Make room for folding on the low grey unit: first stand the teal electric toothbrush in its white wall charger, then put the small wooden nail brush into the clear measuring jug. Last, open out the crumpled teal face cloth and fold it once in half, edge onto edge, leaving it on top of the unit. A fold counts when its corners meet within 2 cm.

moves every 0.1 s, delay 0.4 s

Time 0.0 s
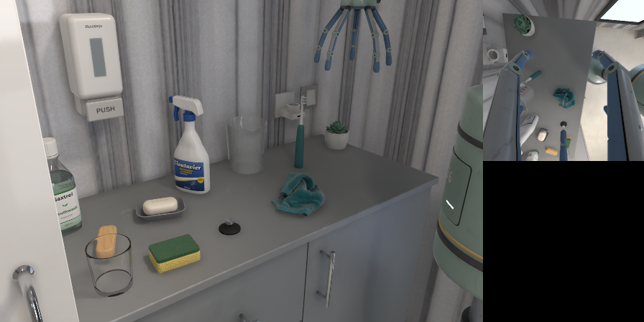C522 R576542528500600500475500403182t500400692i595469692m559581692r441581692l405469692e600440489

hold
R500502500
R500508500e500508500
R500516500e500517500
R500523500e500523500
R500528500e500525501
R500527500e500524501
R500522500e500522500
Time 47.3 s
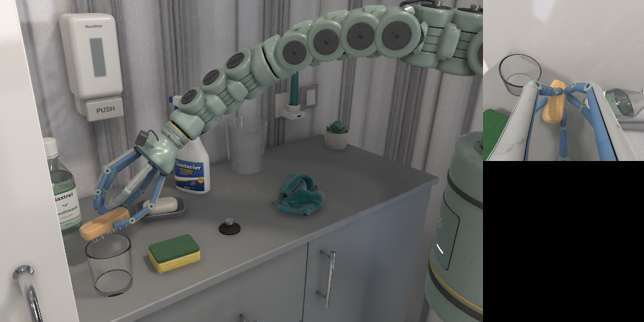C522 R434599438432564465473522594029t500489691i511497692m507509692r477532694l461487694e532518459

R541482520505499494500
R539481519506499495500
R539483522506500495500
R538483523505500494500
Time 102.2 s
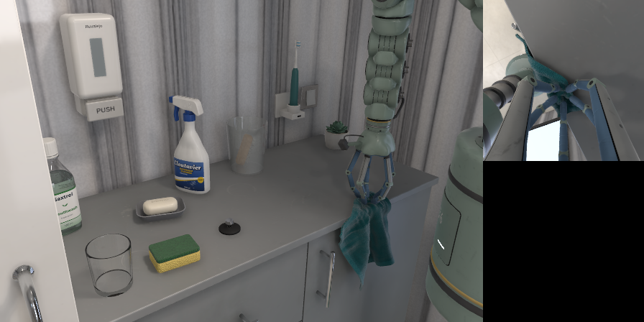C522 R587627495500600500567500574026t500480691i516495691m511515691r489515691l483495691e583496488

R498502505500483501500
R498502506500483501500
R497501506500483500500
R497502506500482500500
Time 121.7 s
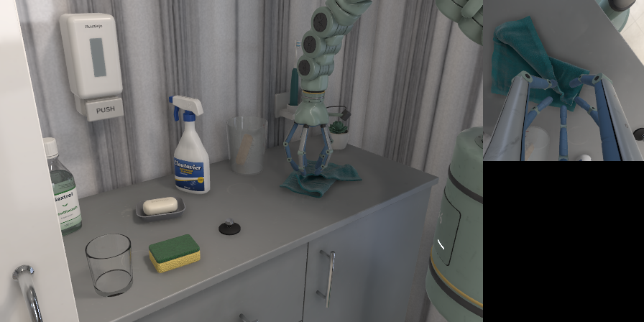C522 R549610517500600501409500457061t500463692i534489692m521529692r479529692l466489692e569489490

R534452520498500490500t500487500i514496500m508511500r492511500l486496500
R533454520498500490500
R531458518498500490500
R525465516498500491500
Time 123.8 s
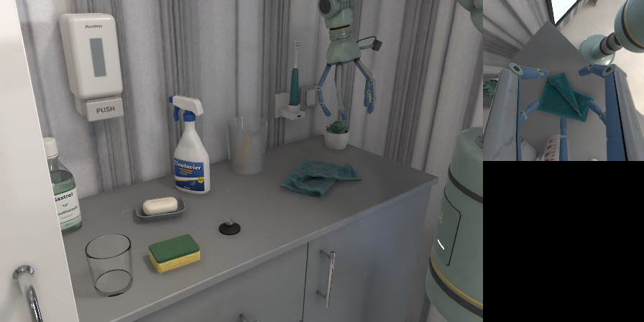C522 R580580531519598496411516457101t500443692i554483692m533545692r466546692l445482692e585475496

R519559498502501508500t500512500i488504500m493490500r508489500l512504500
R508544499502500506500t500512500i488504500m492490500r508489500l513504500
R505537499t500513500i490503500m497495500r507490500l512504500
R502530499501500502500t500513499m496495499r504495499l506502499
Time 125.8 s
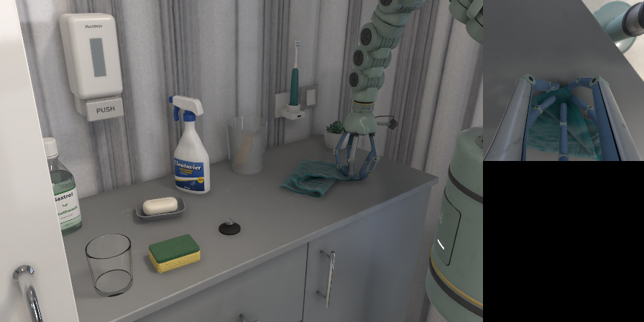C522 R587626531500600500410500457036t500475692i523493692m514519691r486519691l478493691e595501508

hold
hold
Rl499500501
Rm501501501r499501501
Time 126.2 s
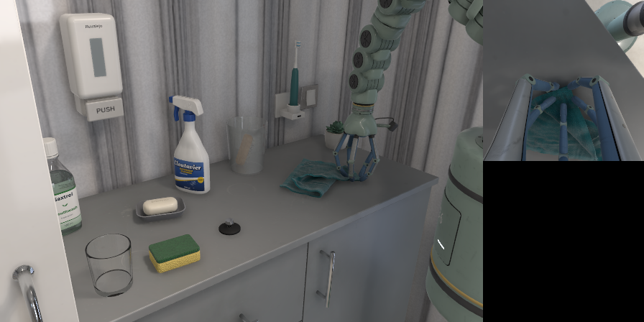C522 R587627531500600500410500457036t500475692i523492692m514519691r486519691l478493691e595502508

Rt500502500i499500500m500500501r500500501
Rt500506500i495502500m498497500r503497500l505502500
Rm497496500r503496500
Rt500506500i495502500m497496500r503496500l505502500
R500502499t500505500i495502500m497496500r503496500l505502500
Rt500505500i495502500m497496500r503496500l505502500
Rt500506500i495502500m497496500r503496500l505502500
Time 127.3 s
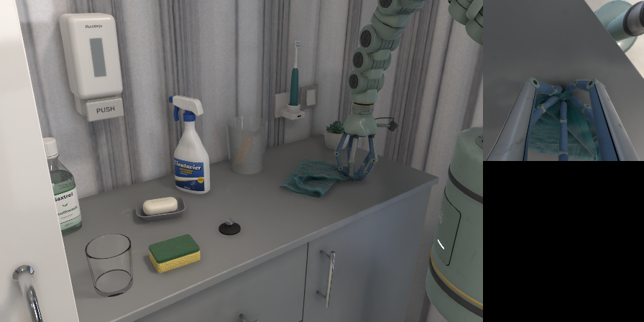C522 R587627531500600500410500457019t500486692i514495692m510513692r490513691l486495691e595502508

R501503500t500508499i492502499m496494499r504495499l507502499
R501503500t500503498i496501498m498498499r504494499l507502499
Rt500506497i494502497m497496498r503496498l505502498
R500503500t500522489i472509486m483477487r516478487l526509486
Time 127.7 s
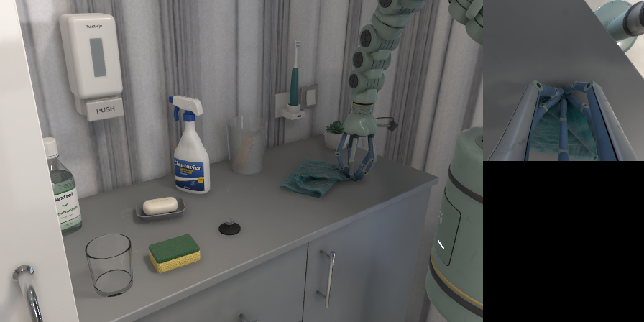C522 R587627531500600500410500457013t500490693i512496693m508512693r492511692l489496692e595502508

R500502499t500536481i454515472m472462473r527463473l544514472
Rt500543474i446518461m467454463r533455463l554517461
Rt500541475i448517463m470459466l552517463
Rr531457465
hold
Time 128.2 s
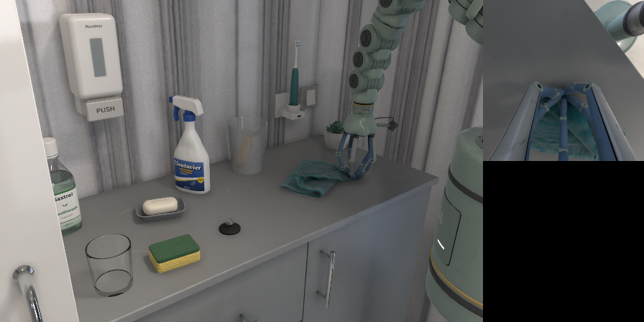C522 R587627531500600500410500457004t500494691i508498691m505506690r494508691l491497692e595501508

hold
R497495503499503499500
R493486506499505499500
R488477510500507500500
R486471512500509500500
R484471515500511500500
R483474516500513500500
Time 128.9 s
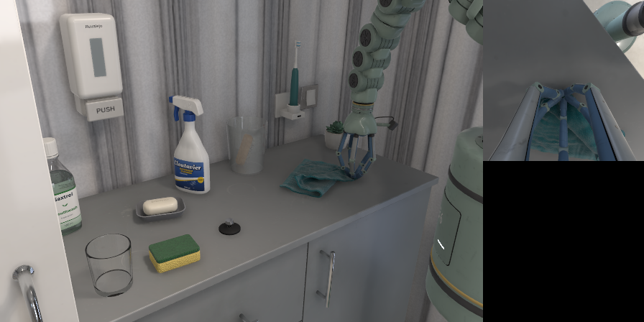C522 R586625532501600499409500459002t500494691i507498691m504506689r495507691l492497691e594500508

R481479518500514500500
R478484520500515500500
R477497521500516500500
R477508521500517501500
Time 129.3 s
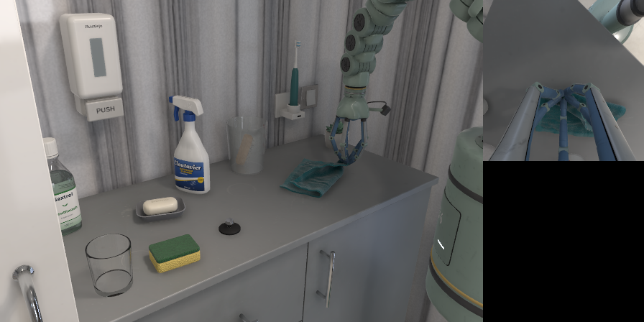C522 R581614537501600500404501472002t500494691i507498691m504506689r495507691l492498691e591493507

R479519519500515501500
R481524517500513501500
R486525512500510500500m471460467
R490522510501508500500
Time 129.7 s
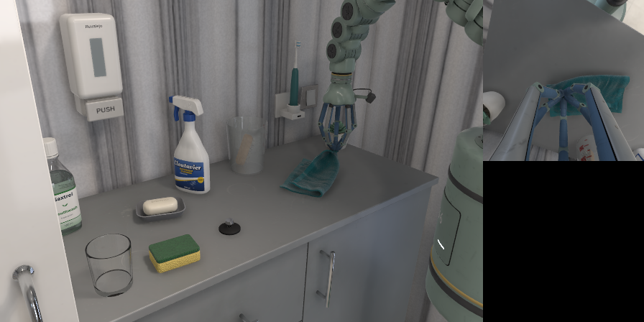C522 R571609546501600500400501494002t500495691i507498691m504506689r495507691l492498691e586498510

R492519508501506501500
R494515506501505501500
R496509504
R498503501501502500500
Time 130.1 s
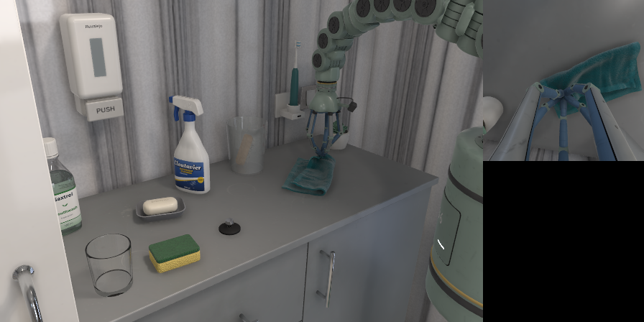C522 R564619552501600499401501512002t500495691i507498691m504505689r495507691l492498691e582511515

R500500500
R500500500500500500500
hold
hold
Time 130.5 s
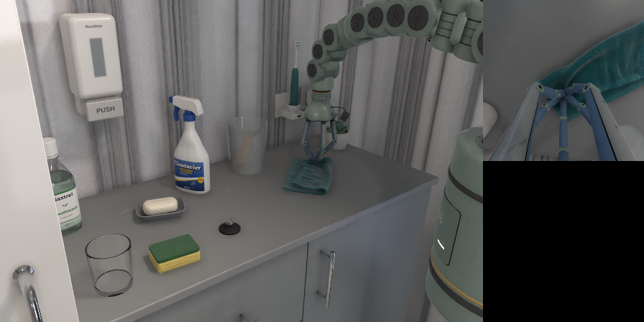C522 R562624554501600499402501518002t500495691i507498691m504505689r495507691l492498691e581516516

R496500503
R492500506
R490501507
R490501506
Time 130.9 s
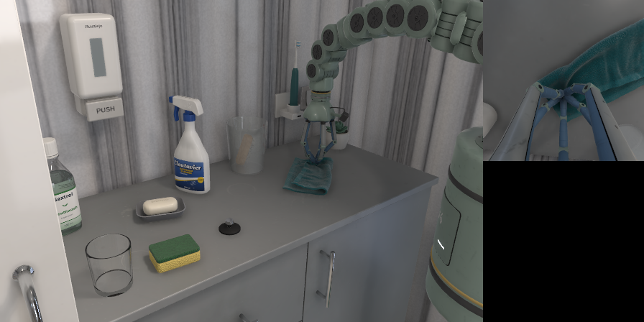C522 R562624554501600499402501518002t500495691i507498691m504505689r495507691l492498691e581516516

R490502506
R491501506
R494500504
hold
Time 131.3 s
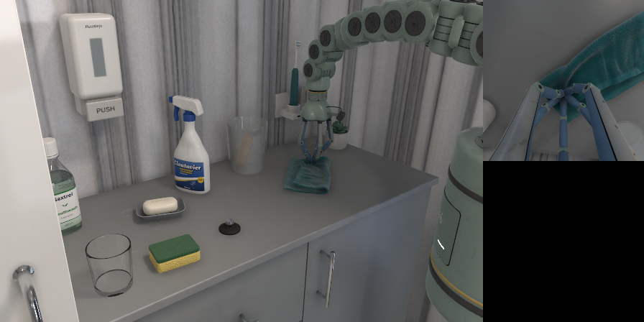C522 R559624556501600499402501518002t500495691i507498691m504505689r495507691l492498691e579520517

hold
hold
R502495499
R504490499
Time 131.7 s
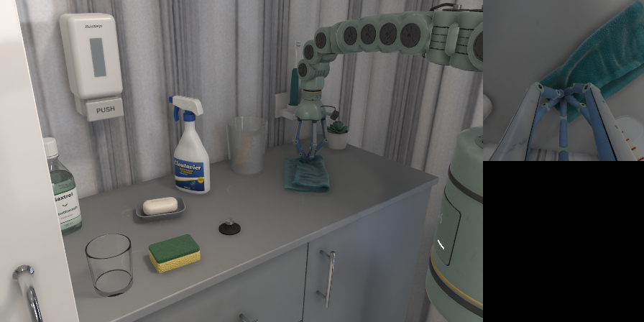C522 R556624558501600499402501518002t500495691i507498691m504505689r495507691l492498691e578524517

R506487499
R505487498
R504485499
R503485499
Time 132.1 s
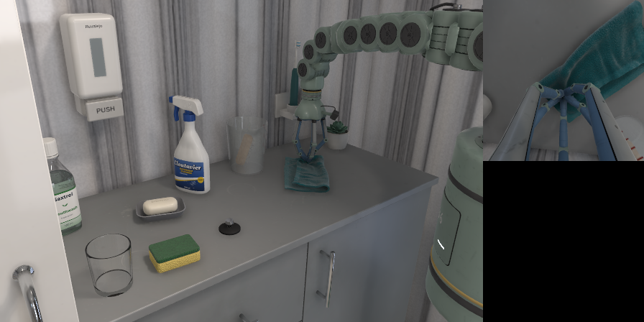C522 R556622558501600500402501518002t500495691i507498691m504505689r495507691l492498691e579521517

R502486499
R501486499
R500485499
R500486500
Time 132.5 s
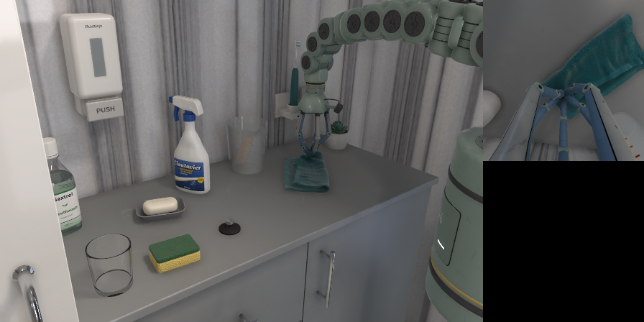C522 R558617557500600500402500518002t500495691i507498691m504505689r495507691l492498691e580514516

R500492500
R500498499
hold
hold
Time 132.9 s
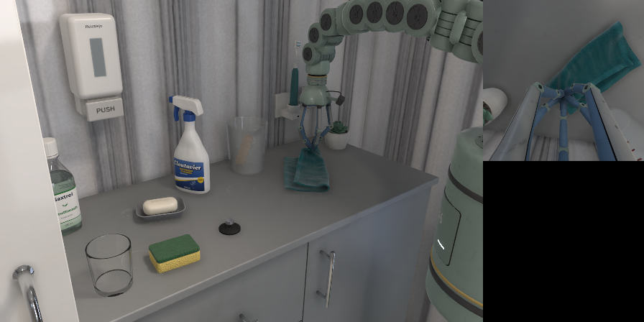C522 R559611557500600500402500518002t500495691i507498691m504505689r495507691l492498691e580509515

hold
R497503496
R493505491
R491506489
R490506490
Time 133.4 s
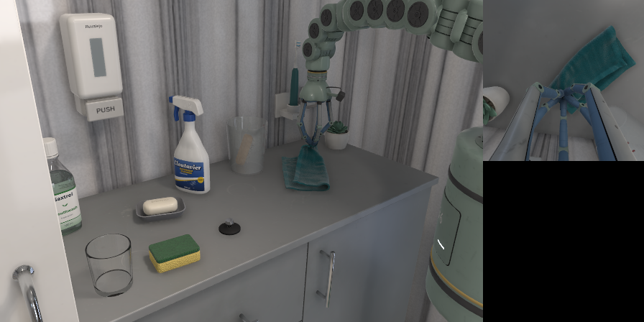C522 R558609557501600500402501518002t500495691i507498691m504505689r495507691l492498691e580509515

R491506490
R492506490
R495504493
hold
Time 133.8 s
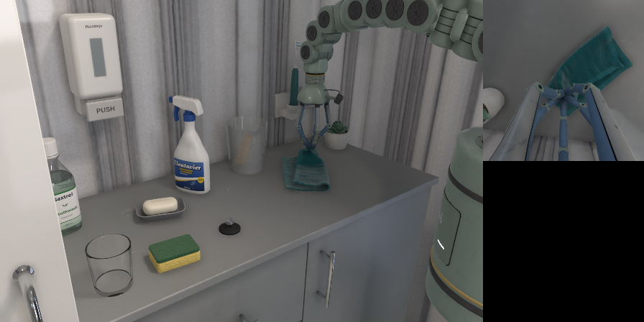C522 R556611553501600499402501518002t500495691i507498691m504505689r495507691l492498691e577509513

hold
hold
R496503501
R492507502
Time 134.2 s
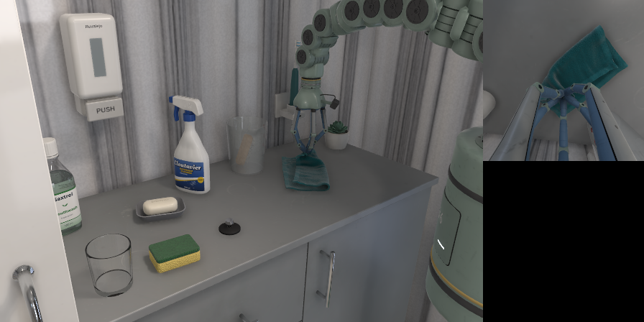C522 R553613550501600499402501518002t500495691i507498691m504505689r495507691l492498691e576509512

R489510503
R489510503
R489508503
R490509503
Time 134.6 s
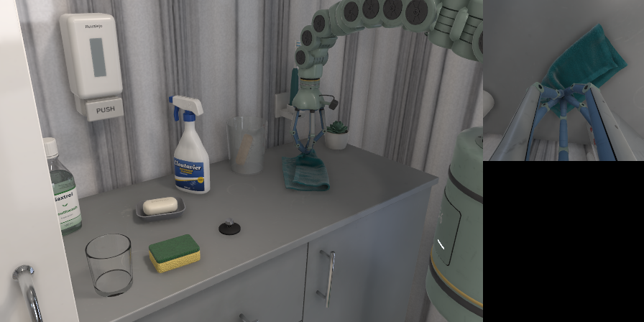C522 R551615550501600499402501518002t500495691i507498691m504505689r495507691l492498691e575511512

R489509504
R491509503
R494505501
hold
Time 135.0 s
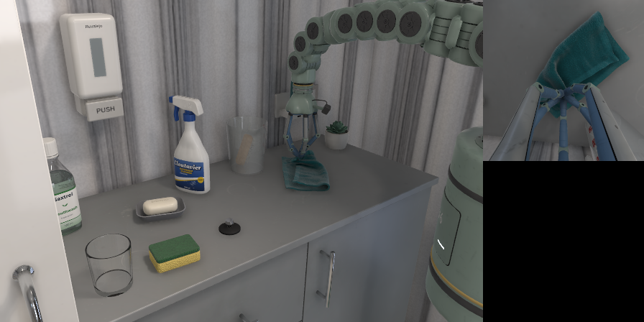C522 R547618552501600499402501518002t500495691i507498691m504505689r495507691l492498691e572518513

hold
hold
R501501504502500501500
R501502508504500502500
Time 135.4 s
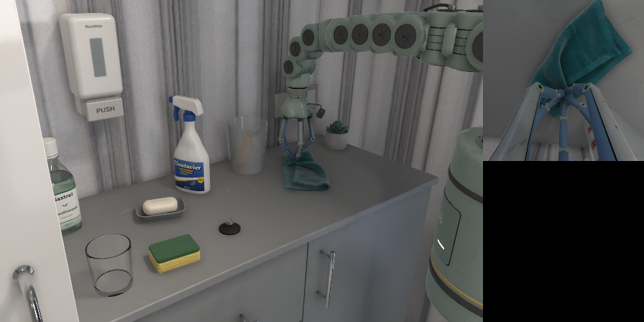C522 R544621552501600499402501518002t500495691i507498691m504505689r495507691l492498691e570523513

R502502509505500503500
R502501510506500503500
R503501510506501503500
R502501511506501503500
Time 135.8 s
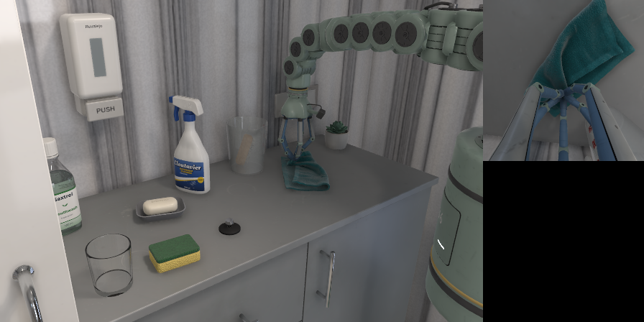C522 R544621554500600502402499518002t500495691i507498691m504505689r495507691l492498691e571521513

R502503509505500502500
R502502509505500502500
R501501506504500502500
hold
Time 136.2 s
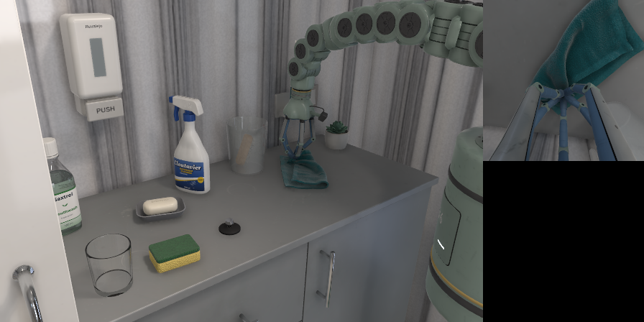C522 R545622559495599510402494518002t500495691i507498691m504505689r495507691l492498691e573518512

hold
hold
R507493501499498499500
R514486502498496498500
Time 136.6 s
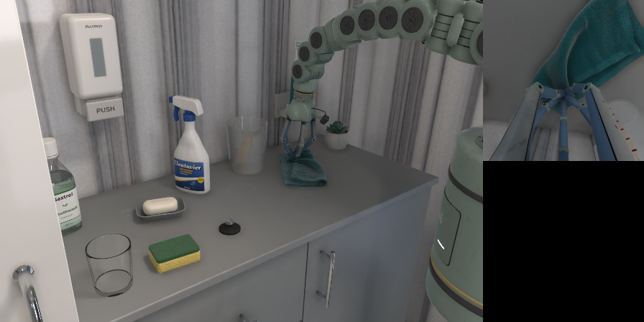C522 R545623562493599515402491517002t500495691i507498691m504505689r495507691l492498691e574517512

R519481503497495498500
R519482502496495498500
R520483502496494498500
R523485502496492497500
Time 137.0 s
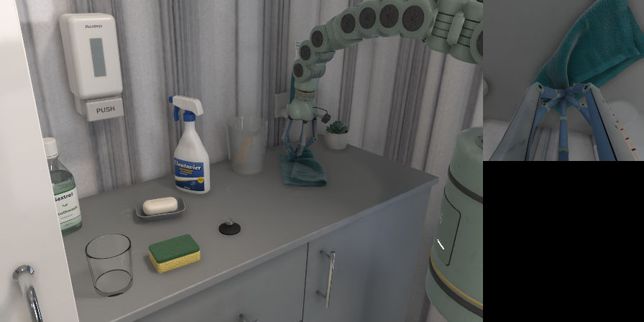C522 R548620562494599514401492515002t500495691i507498691m504505689r495507691l492498691e576514513

R524487502495491497500
R525489503495490497500
R526491502495489497500e517500509
R526494503496488497500e518503509
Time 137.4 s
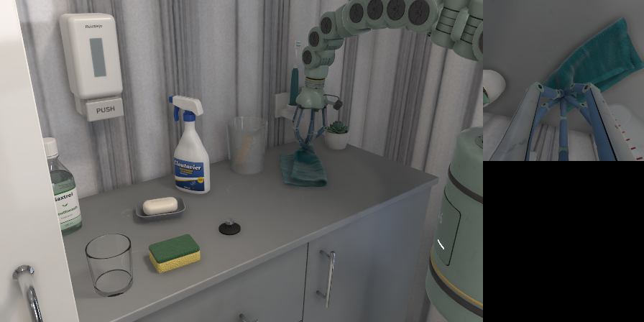C522 R557612562496600508400496506002t500494691i507498691m504505689r495507691l492498691e581509515

R527500501496488498500
R526504501498489499500
R526507500499489499500
R526510501499490499500
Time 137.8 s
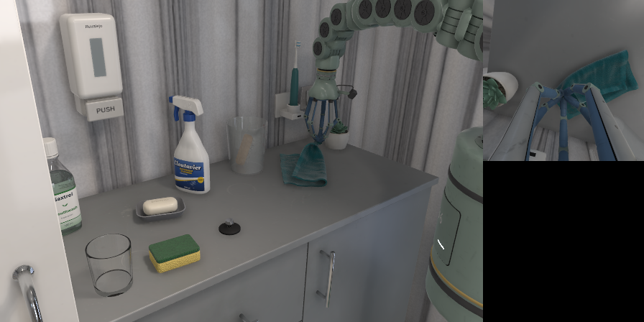C522 R568608563499600502401500490002t500494691i507498691m504505689r495507691l492498691e588508518

R524512502500490500500
R524514501500491500500
R523516500500491500500
R521517501500492500500
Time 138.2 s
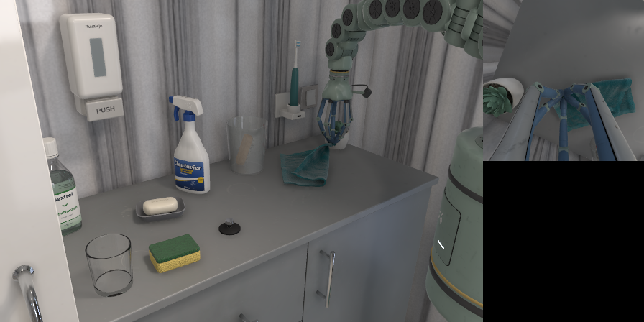C522 R579611563501600499403501475002t500494691i507498691m504505689r495507691l492497691e595509520

R519516501500493500500
R517514500500494500500
R510509501
hold
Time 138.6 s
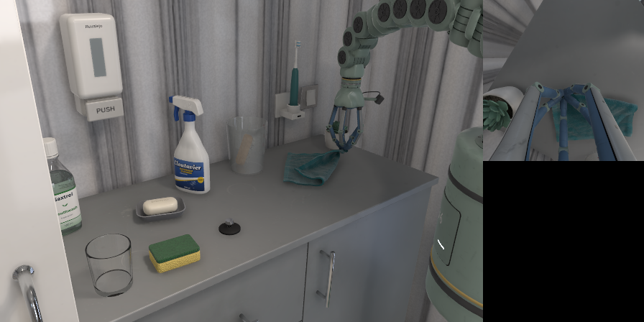C522 R589618563500600499407500462002t500494691i507498691m504505689r495507691l492497691e601511522

R500500500
R500500500
hold
hold
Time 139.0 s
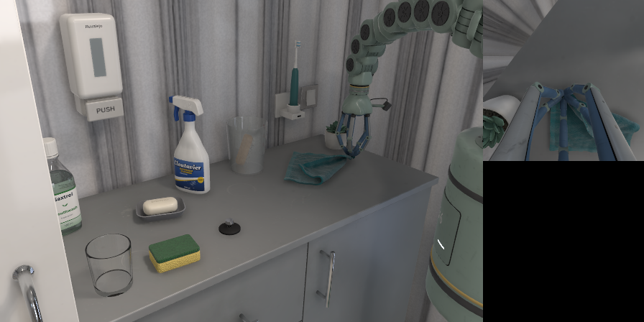C522 R593622564500600499409500458002t500494691i506498691m504505689r495507691l492497691e604513523

R500503500
R500506500
R500507500
R500506500
R500504500
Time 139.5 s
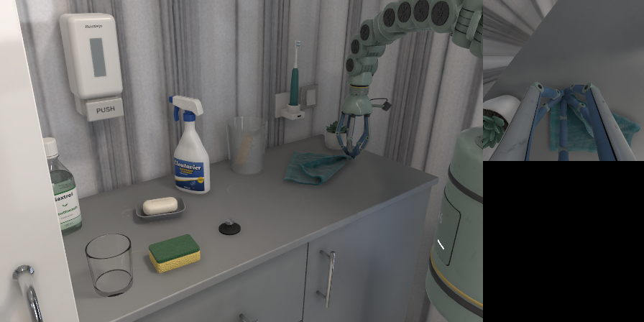C522 R593622564501600499409500458002t500494691i506498691m504505689r495507691l492497691e604514523

hold
hold
hold
hold
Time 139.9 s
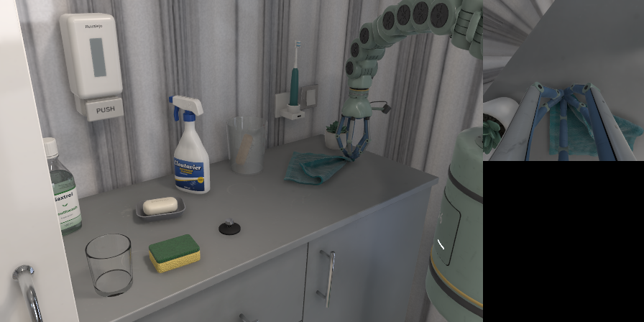C522 R593625563501600499409500458002t500494691i507498691m504505689r495507691l492497691e604516523

Rt500537478i454515468m474464472r528461469l547515468
Rt500519489i474508484m486480487r516478485l527509484
Rt500497498i500500498m501501500r501499498l501500497
Rt500489500i510497501m506509503r495506501l492497500
Rt500487501i513496502m508511503r495507501l491497500
Ri511496501r495507501l492497501
Rt500498500i503499500m502503500r498503500l497499500
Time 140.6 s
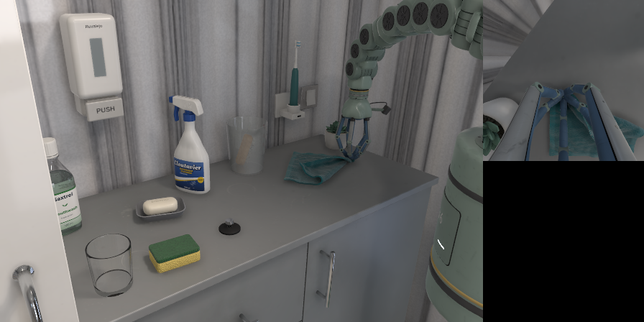C522 R593625564500600499409500458002t500494691i506498690m504505689r494508691l491497691e604516523

Ri499500500m500499500r500499500l501500500
Rt500502500
hold
hold
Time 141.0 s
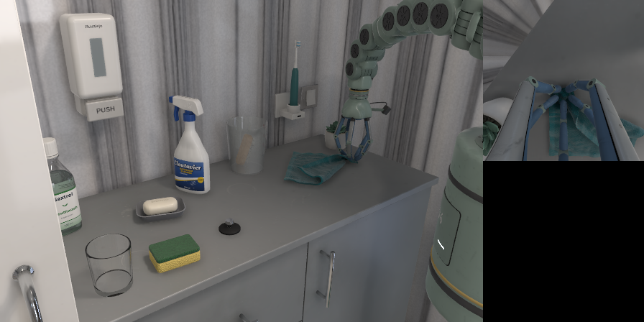C522 R593625564500600499409500458025t500481691i518494691m511515692r489515691l482494691e604516523

hold
R500489500t500497500i503499500m502502500r498503500l497499500
R500477500t500491500i508497500m505507500r495507500l492497500
R499466500t500486500i513496500m508511500r492511500l487496500
R497460498t500484500i516495500m510513500r490514500l484495500
R493455495499500498500t500483500i517495500m510514500r489514500l483494500
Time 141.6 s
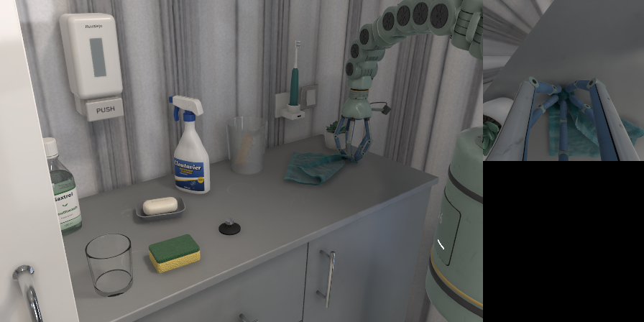C522 R593624563501600499409500458022t500483691i517495691m510514691r490514691l484495691e604514523

R488454488498500495500t500483500i517495500m510514500r489515500l483494500
R480454482498500493500t500483500i517495500m511515500r490514500l483494500
R472452476498500491500t500483500i517495500m511515500r490514500l483494500
R469452473497500490500t500483500i517494500m511515500r490514500l483494500
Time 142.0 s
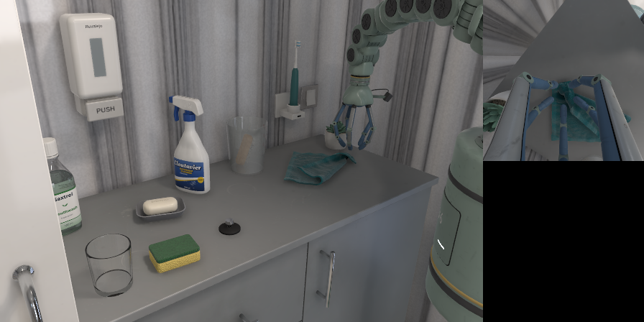C522 R592609563500600500409501458055t500466692i532490691m520527692r480527691l468490691e603501519

R468453473497500490500t500484500i516495500m510514500r490514500l484495500
R470455475497500491500t500489500
R472459476497500492500
R478470481497500493500
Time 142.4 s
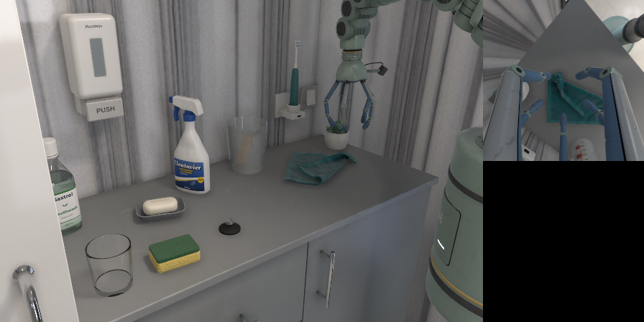C522 R584589555511599499410509458100t500443692i553483692m533545692r467545692l447483691e591488511

R485479487498500495500e480501496
R492489494498500497500i501500500l499500500e487502498
Re494503501
R500501500
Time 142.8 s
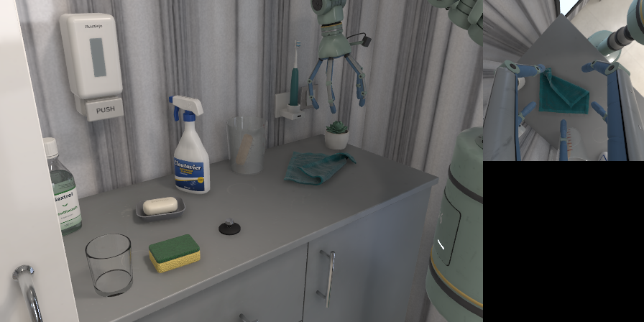C522 R573571545522597496412519457127t500430692i566479692m541557692r459556692l434479691e580483504

hold
hold
hold
R501500501
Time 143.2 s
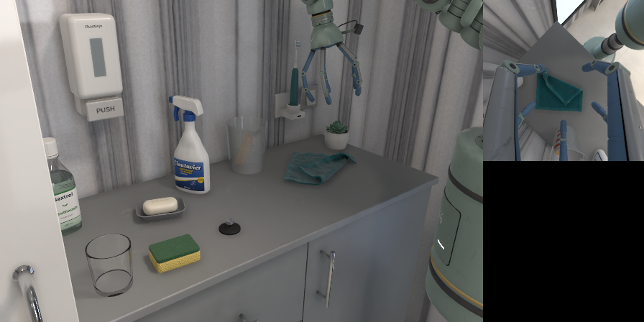C522 R571567542526596494412521457128t500430692i567478692m541557692r459556692l433478691e576483504

R501500501
hold
hold
hold
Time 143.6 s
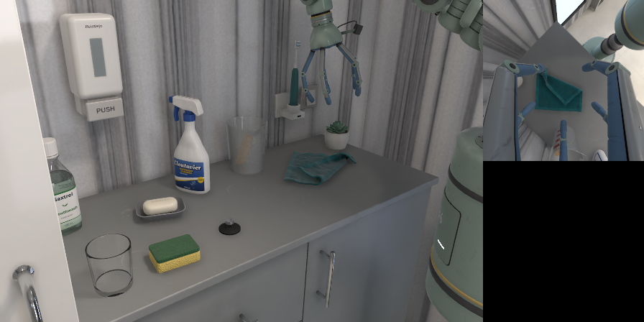C522 R570567542526596494412521457128t500430692i567478692m541557692r459556692l433478691e576484504

R496510500501503502500t500506500i495502500m497496500r503496500l505502500
R492521500502506503500t500512500i490503500m494491500r506491500l511503500
R487532501502509505500i489504500m493491500r507491500l512504500
R484540501503511507500t500507500i489504500m493491500r507490500l512504500
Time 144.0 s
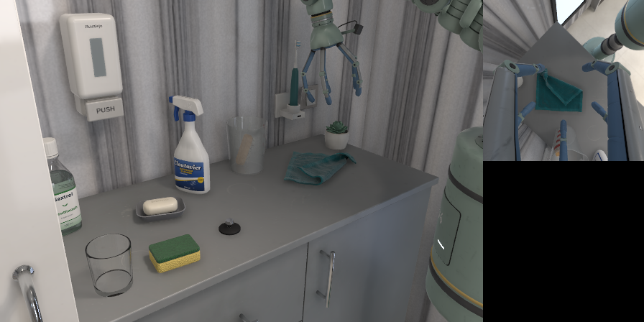C522 R570567542526596494412521457128t500430692i567478692m541557692r459556692l433478691e576484504

R482545501504513508500t500503500i489504500m493491500r507490500l511504500
R482547499504513508500t500503500i489504500m493490500r507490500l511504500
R481547500504513508500t500506500i489504500m493490500r507490500l511504500
R482548500504513508500t500510500i488504500m493490500r507490500l511504500
